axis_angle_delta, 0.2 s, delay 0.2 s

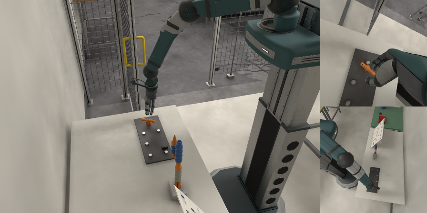R 543 -218 856, 26 54 -80, -35 -72 -60, 34, tips 15 22 125, 21 71 126, 4 72 125. Camera 707 887 1740, -16 -78 -60, -98 22 -2

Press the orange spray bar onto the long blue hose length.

position: 0.0 0.0 -1.6; rotation: 0.67 -0.73 0.11 0.1; gripper: 3.4; thumb: 0.0 0.0 0.0; index: 0.0 0.1 0.0; middle: 0.0 0.0 0.0
